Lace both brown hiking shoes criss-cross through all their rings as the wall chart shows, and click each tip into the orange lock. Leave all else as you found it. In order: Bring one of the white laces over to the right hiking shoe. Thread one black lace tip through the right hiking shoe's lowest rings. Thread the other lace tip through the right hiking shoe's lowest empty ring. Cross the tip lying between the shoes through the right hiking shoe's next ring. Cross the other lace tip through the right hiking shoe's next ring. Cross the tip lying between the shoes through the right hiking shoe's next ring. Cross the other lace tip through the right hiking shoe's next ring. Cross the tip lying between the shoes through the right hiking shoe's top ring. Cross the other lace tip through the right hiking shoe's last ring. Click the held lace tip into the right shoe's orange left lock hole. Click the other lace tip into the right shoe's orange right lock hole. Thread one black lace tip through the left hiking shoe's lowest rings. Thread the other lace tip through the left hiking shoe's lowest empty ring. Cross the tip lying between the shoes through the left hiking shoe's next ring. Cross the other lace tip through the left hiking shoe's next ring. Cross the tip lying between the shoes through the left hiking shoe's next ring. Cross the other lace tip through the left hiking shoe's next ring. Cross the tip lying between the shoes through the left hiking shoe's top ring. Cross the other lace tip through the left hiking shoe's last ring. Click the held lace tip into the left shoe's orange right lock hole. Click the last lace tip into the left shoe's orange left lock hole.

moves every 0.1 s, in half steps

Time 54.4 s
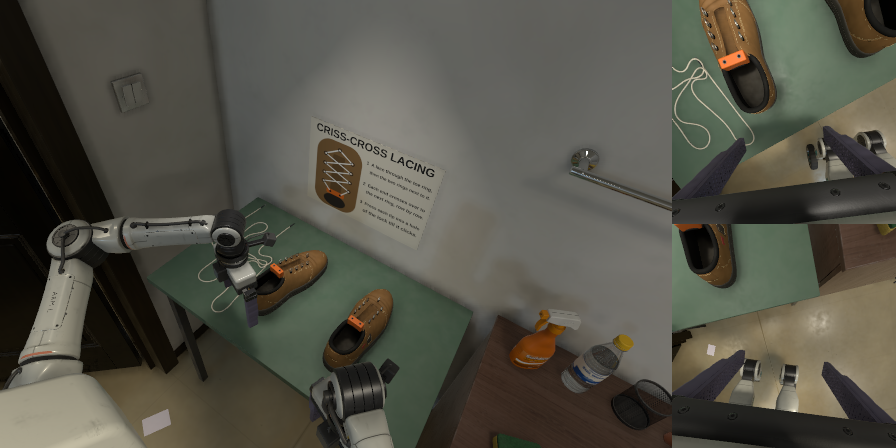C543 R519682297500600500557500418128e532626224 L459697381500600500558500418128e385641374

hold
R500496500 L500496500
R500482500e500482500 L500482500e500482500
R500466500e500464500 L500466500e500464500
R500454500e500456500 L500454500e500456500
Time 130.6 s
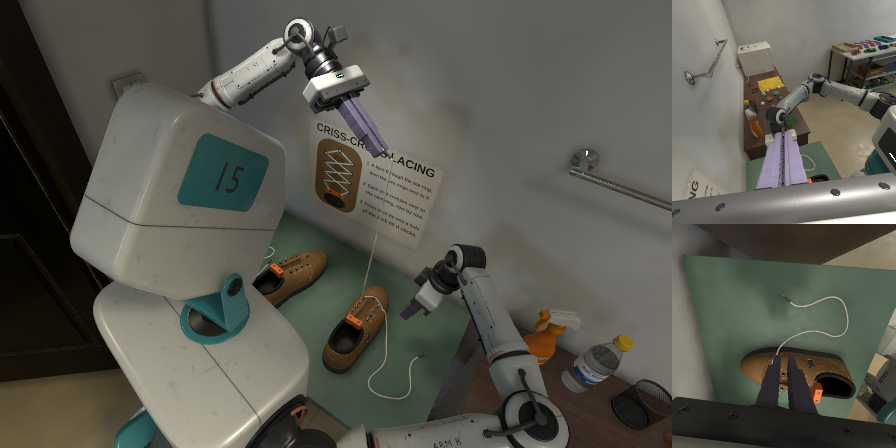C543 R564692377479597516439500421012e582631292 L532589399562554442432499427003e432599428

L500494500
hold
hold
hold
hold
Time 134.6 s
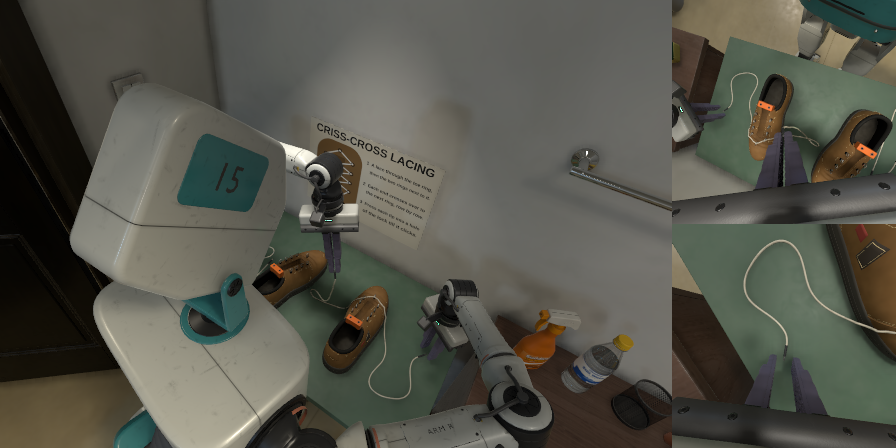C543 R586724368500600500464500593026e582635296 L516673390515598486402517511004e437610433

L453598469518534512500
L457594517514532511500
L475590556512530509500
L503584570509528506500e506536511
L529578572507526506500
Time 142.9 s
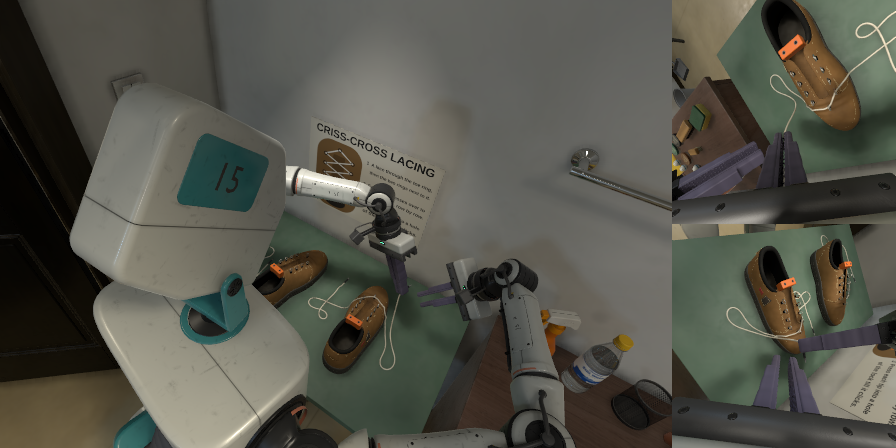C543 R574685384459583537473450583014e583632285 L563687391534589470452544576003e468630425

R480530453448562542500e499494494 L478524507547556527500
R469530465447558548500 L477524509541560527500
R463526471446552550500 L475522513535564526500
R465526484454540541500 L470522516526568522500
R469526503468528526500 L465522521515572518500
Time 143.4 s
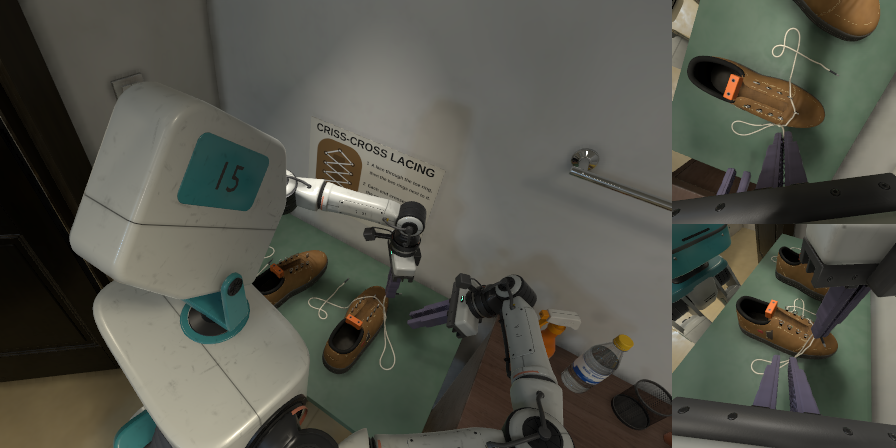C543 R567693373443579522535499594014e583634287 L556694393502600498501502600003e482627409

R471528522481514512500 L460522524506564518500
R473530537493504505500 L460520524506550520500
R480528537 L464518517507530522500
R486518526 L467514511509510523500
R493508515 L473510502508500518500
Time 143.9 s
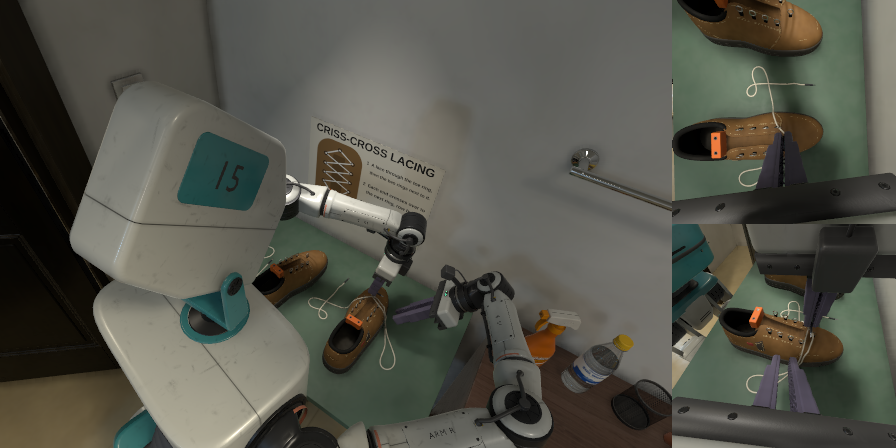C543 R560701380437576518543514589014e582638296 L545700399482598509545500589003e484629407

R499502506 L482510490506498511500
L488508487
L492504488
R500500500 L495502495
hold
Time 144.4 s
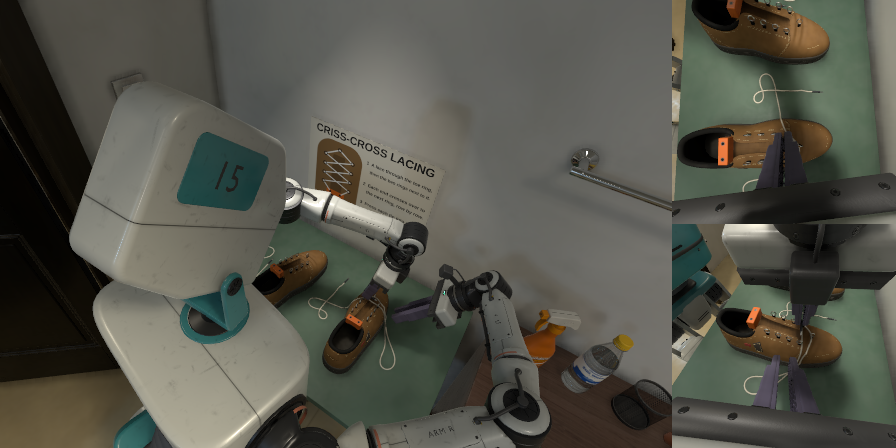C543 R560701381438576519543514589014e582638297 L542702397477597512544500590003e484630406

hold
L502506498502500502500
L505512497501500504500
R499502504 L507516495
R496506507 L507516495500500498500
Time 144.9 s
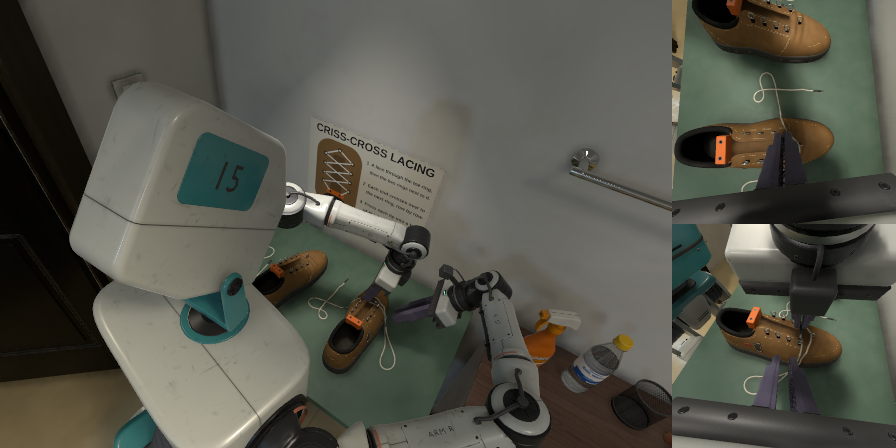C543 R560701381438576519544514589014e582638297 L543704396475596512544501590003e486631404

R493512515 L509514496496500491500
R491518521 L511510496491500484500
R491520525 L513508495490500479500
R491520525 L513506495489500477500
R489518522 L512506492489500477500
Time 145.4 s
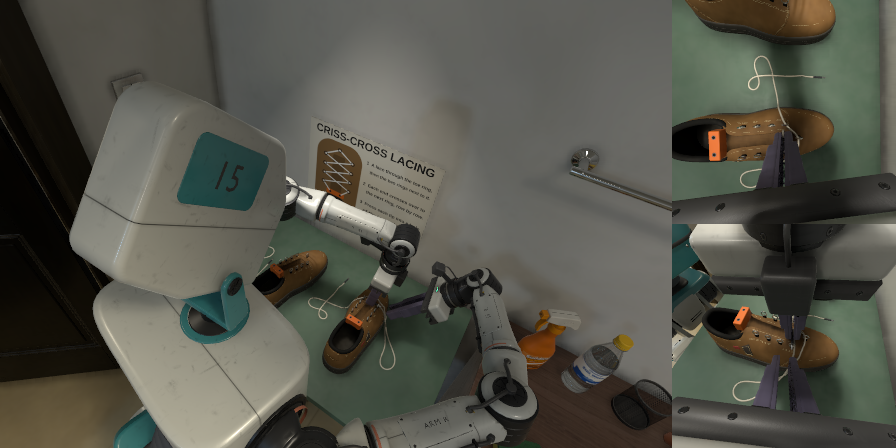C543 R558706387438576519543514589014e580640303 L546707395490599506544500590003e481632412

R487516520 L510504494488500479500
R486512515 L507502497492498488500
R485508511 L502502498497498495500
R486504507
R489504506
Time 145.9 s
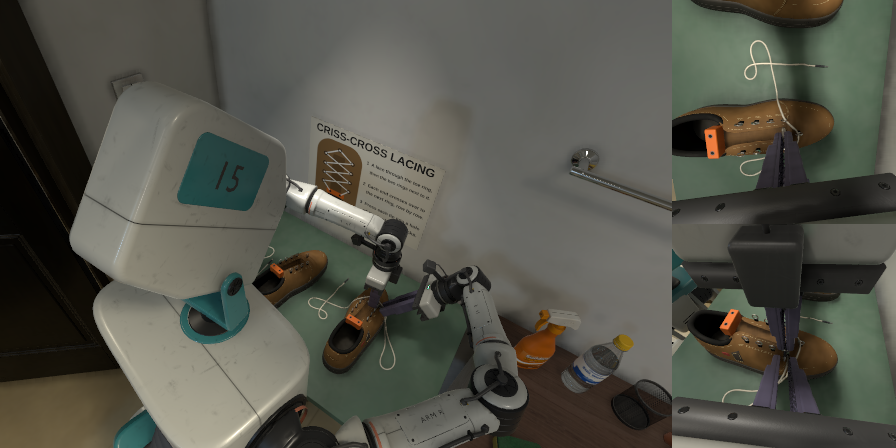C543 R554709390438576519543514589014e579642306 L547707394500600500543500590003e476632418

hold
hold
R500500500500500500486
hold
hold
hold
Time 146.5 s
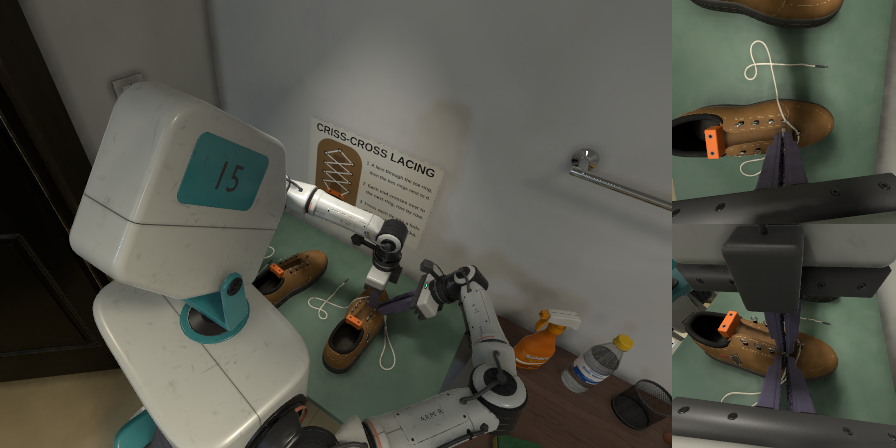C543 R553709391438576519543514589009e579642307 L547707394500600500543500590003e476632417

hold
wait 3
L500500500500502500510
L500500500500502500505
R502500498
R507500495
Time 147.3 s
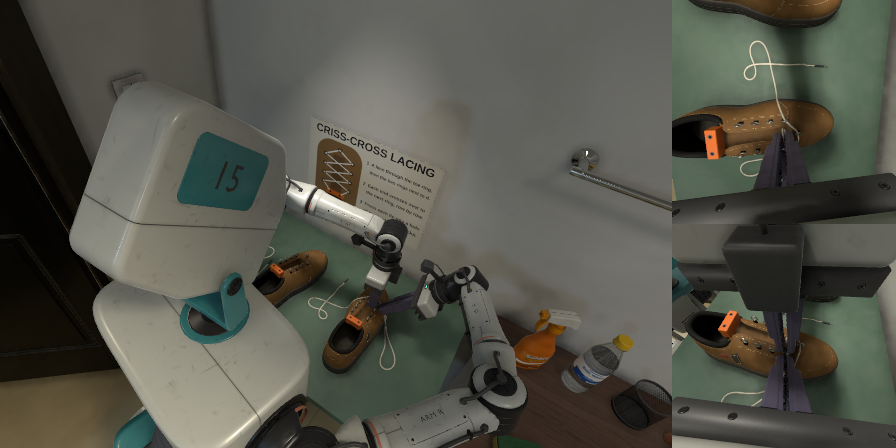C543 R553709391438576519543514589003e579642307 L547707394500600500544500590007e476632417

R519500490 L500500500500500500505
R530500484
R539498480 L498498500
R546492477 L498492500
R544474479 L491480504498500498500
